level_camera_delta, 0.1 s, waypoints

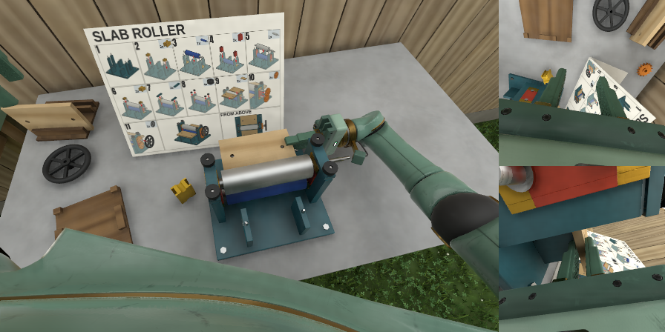R 97 457 315, -98 0 -21, -1 -100 0, 11. L -355 236 267, 1 100 1, -31 0 95, 46. Base. Head 12 61. Camera 540, 0 87 48, 100 0 0

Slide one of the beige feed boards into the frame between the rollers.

R500502500500499500525 L489504508500500500490 B500500500 E499499
